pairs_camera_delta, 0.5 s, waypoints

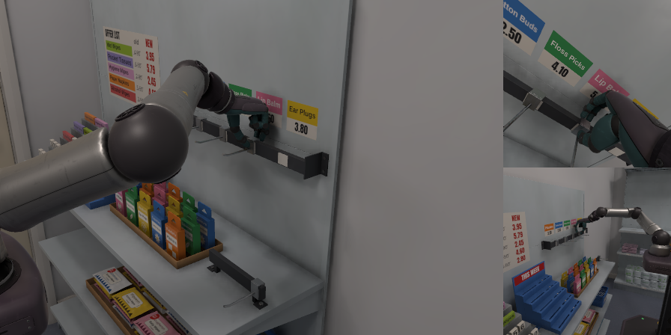R 4 -68 1085, 24 80 54, 75 -51 43, 23, tips 15 25 124, 24 63 125, 7 64 126, -10 43 56, -22 42 51. Base. Camera 642, 1 -93 -37

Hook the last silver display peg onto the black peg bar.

position x=-11 y=+2 z=-59 rotation rx=-2.0 ry=-1.3 rz=+1.9 grip=+7 thumb thumb_x=+0 thumb_y=-1 thumb_z=+1 index index_x=+0 index_y=+6 index_z=+1 middle middle_x=+0 middle_y=+5 middle_z=+0 ring ring_x=+0 ring_y=-2 ring_z=+7 little little_x=+1 little_y=-2 little_z=+6 | base forward=+0 left=+0 turn_left=+0.0
